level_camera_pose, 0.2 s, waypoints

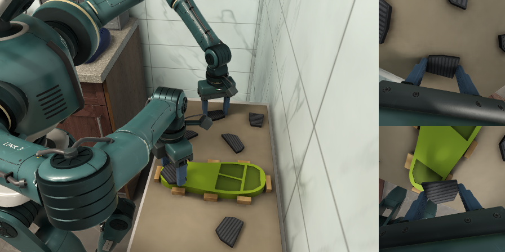R -43 592 535, 0 100 1, 54 1 -84, 65. L 83 649 845, 1 100 0, -97 1 -25, 59. Base. Camera 683, 0 64 77, 100 1 0
R489648384500600501554501416065 L521662461501600500403501475059 B500500500

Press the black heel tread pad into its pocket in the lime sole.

R490648389500600501522501403058 L521662461501600500403501475053
